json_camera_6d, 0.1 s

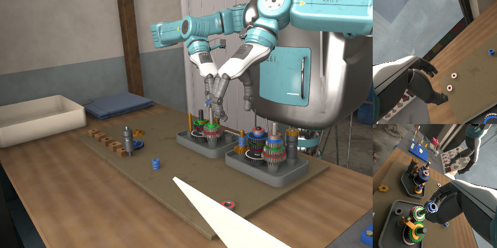R 72 -67 932, 6 94 34, 18 32 -93, 30, tips 15 23 124, 24 68 125, 7 68 125. L 103 -31 690, 6 94 34, 79 -25 56, 63, tips 15 -8 124, 24 -85 125, 7 -85 125. Base. Camera 1227, -6 -94 -34
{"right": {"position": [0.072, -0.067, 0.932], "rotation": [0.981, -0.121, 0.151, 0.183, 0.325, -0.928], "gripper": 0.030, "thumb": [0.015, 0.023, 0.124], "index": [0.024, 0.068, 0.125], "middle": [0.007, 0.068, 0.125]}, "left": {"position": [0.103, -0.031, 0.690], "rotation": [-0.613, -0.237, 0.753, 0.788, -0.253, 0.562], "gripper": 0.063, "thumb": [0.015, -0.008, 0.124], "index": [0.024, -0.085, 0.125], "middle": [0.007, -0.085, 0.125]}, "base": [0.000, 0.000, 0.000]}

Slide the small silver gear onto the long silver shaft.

{"right": {"position": [0.073, -0.063, 0.932], "rotation": [0.981, -0.121, 0.151, 0.183, 0.325, -0.928], "gripper": 0.015, "thumb": [0.016, 0.037, 0.121], "index": [0.023, 0.061, 0.124], "middle": [0.007, 0.063, 0.123]}, "left": {"position": [0.103, -0.031, 0.690], "rotation": [-0.613, -0.237, 0.753, 0.788, -0.253, 0.562], "gripper": 0.063, "thumb": [0.015, -0.008, 0.124], "index": [0.024, -0.086, 0.125], "middle": [0.007, -0.086, 0.125]}, "base": [0.000, 0.000, 0.000]}
